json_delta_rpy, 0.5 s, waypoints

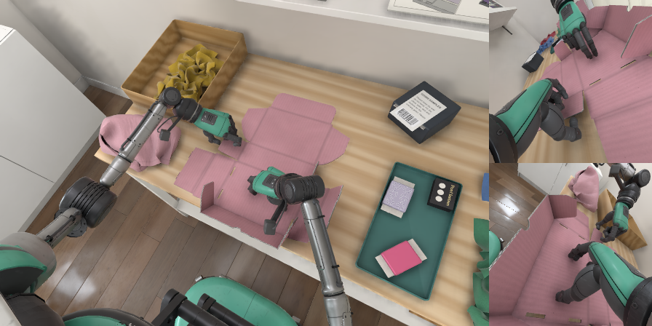R 476 -11 17, 1 1 -100, 16 99 1, 79, tips 15 -2 124, 24 92 126, 6 93 125, -10 41 64, -22 39 58. L 580 179 18, 2 -15 -99, -14 98 -15, 28, tips 17 -18 106, 16 -78 108, 6 -44 74, -10 -40 66, -22 -39 60. Base. Camera 273 -211 776, 31 36 -88, 46 -87 -19

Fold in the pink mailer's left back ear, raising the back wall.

{"right": {"position": {"x": -1.1, "y": -2.4, "z": -13.5}, "rotation": {"roll": 0.2, "pitch": 0.8, "yaw": -0.5}, "grip": 0.81, "thumb": {"thumb_x": 0.0, "thumb_y": 1.9, "thumb_z": 0.4}, "index": {"index_x": 0.1, "index_y": 0.9, "index_z": -0.3}, "middle": {"middle_x": 0.1, "middle_y": 0.4, "middle_z": 0.7}, "ring": {"ring_x": 0.0, "ring_y": 0.0, "ring_z": 0.1}, "little": {"little_x": 0.9, "little_y": 0.1, "little_z": -1.4}}, "left": {"position": {"x": 1.5, "y": -30.5, "z": 5.3}, "rotation": {"roll": -1.0, "pitch": -0.2, "yaw": 0.0}, "grip": 0.30, "thumb": {"thumb_x": -0.8, "thumb_y": 1.4, "thumb_z": 0.3}, "index": {"index_x": -0.4, "index_y": 0.2, "index_z": -0.3}, "middle": {"middle_x": -1.0, "middle_y": 0.0, "middle_z": 0.2}, "ring": {"ring_x": -0.5, "ring_y": 0.1, "ring_z": -0.2}, "little": {"little_x": 0.3, "little_y": 0.0, "little_z": -0.1}}, "base": {"forward": 0.1, "left": 0.3, "turn_left": 0.0}}
